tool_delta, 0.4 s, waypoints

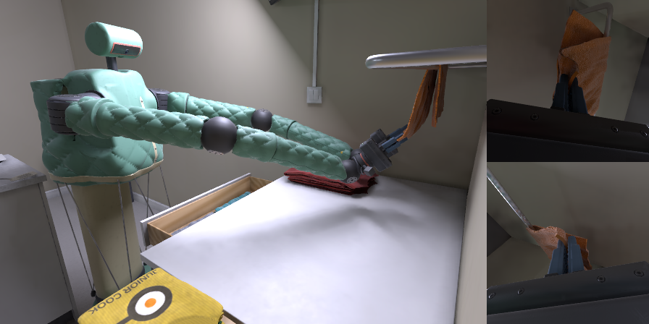R 516 204 881, 70 -64 -32, 58 77 -27, 4. L 620 204 1038, 69 -64 -32, -59 -77 26, 3. Base. Camera 1285, -1 29 96, 100 4 0

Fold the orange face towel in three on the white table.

R499503500500500500502 L501497500500500500497 B481443516
